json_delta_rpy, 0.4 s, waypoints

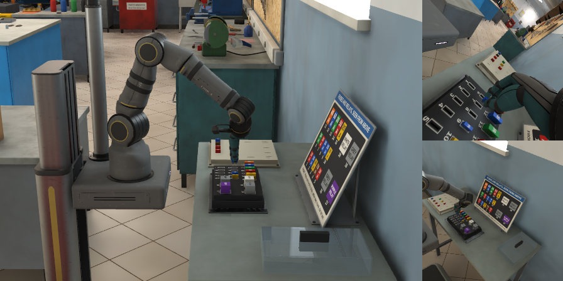R 392 15 63, 0 1 -100, 0 100 1, 1, tips 13 34 105, 20 47 105, 5 47 105. Base. Camera 313 -1685 681, 0 95 -31, 100 0 1

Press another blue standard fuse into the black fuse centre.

{"arm": {"position": {"x": -0.4, "y": -20.4, "z": -16.9}, "rotation": {"roll": -0.3, "pitch": 0.2, "yaw": 0.0}, "grip": 0.00, "thumb": {"thumb_x": 1.5, "thumb_y": 12.7, "thumb_z": -4.5}, "index": {"index_x": -0.5, "index_y": -5.4, "index_z": -1.9}, "middle": {"middle_x": -0.8, "middle_y": -6.3, "middle_z": -3.0}}}
